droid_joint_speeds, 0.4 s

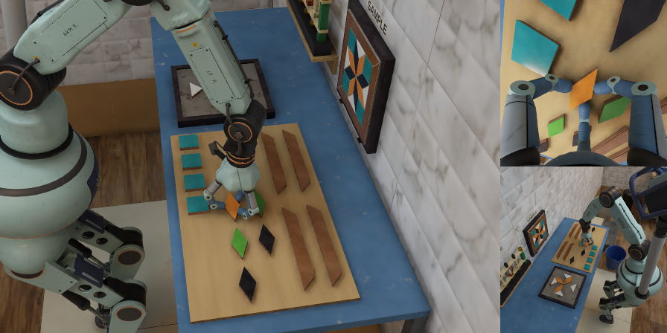R joints 23 33 112 2 33 -25, 372 -185 12, -10 0 -99, 99 1 -10, 34, tips 0 -27 133, 20 13 132, -21 13 132. Torso joints 254. Base. Camera 249 -1085 1003, 13 71 -69, 99 -17 1

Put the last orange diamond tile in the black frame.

[0.00, -0.06, 0.02, 0.00, 0.04, 0.01, 0.86, 0.000, 0.000, 0.000, 0.000, 0.000, 0.000, -0.003, 0.001, 0.003, 0.000, 0.000, 0.000, 0.000]
